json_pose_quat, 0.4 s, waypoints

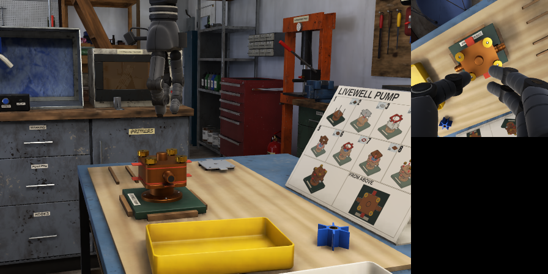R 562 20 232, 1 0 -100, 65 76 0, 27, tips 0 -26 177, 15 24 178, -15 24 178. Base. Camera 152 -927 331, 47 87 -16, 88 -47 1
{"arm": {"position": [0.562, 0.020, 0.232], "rotation": [0.003, 0.349, 0.937, 0.001], "gripper": 0.027, "thumb": [0.000, -0.026, 0.177], "index": [0.015, 0.024, 0.178], "middle": [-0.015, 0.024, 0.178]}, "base": [0.000, 0.000, 0.000]}

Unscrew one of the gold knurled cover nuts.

{"arm": {"position": [0.515, -0.011, 0.167], "rotation": [0.003, 0.394, 0.919, 0.002], "gripper": 0.028, "index": [0.015, 0.025, 0.178], "middle": [-0.015, 0.025, 0.178]}}
